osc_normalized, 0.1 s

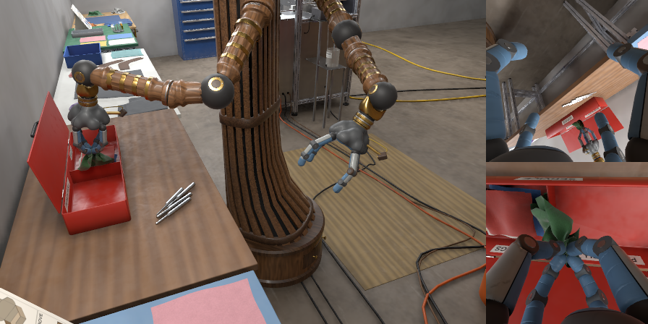R -373 -764 1006, -20 -5 -98, 6 -100 4, 8, tips 0 -15 176, 12 -1 174, 0 13 174, -13 -1 174. L 406 -547 990, -44 -40 -81, 70 -72 -2, 160, tips 0 89 179, 90 0 179, 0 -90 179, -90 0 179. Base. Camera 643 -1505 1599, -41 76 -51, 89 46 -3

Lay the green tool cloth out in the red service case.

[0.029, -0.033, -0.038, 0.034, -0.007, -0.003, 1.00, 0.000, 0.000, 0.000, 0.000, 0.000, 0.000, 0.000, 0.000, 0.000, 0.000, 0.000, 0.000, 0.000, 0.000, 0.000, 0.000, 0.000, 0.000, -0.63, 0.000, 0.000, 0.000, 0.000, 0.000, 0.000, 0.000, 0.000, 0.000, 0.000, 0.000, 0.000, 0.000, 0.000, 0.000]
